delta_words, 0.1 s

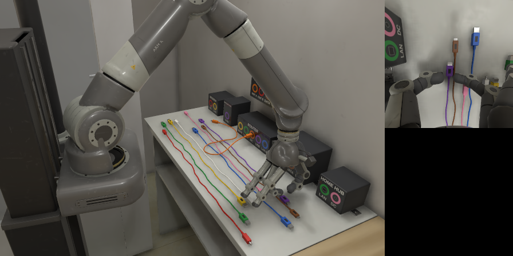R 284 621 741, 4 98 -20, -92 -4 -39, 18, tips 0 -22 158, 30 125 157, 0 20 160, -30 125 157. Camera 648, 0 47 88, 100 0 0

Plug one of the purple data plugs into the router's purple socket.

R left 2 down 14 near 7 cw 1 open 1t500500500i500500500m500500500r500499500
